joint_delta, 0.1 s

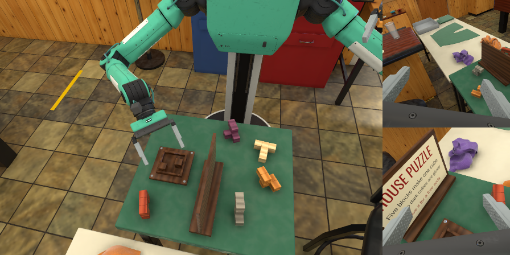R joints 44 48 -39 109 -117 53 9, 678 -198 1068, 63 55 -55, 60 -79 -10, 110. L joints 46 53 20 138 -102 99 3, 447 345 1365, 88 -34 -34, -46 -81 -36, 110. Torso joints 693. Base. Camera 1068 16 1723, -60 -18 -78, -22 97 -6

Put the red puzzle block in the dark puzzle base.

R552509407435413480590500 L497499503501500500499500 T501 B500500500
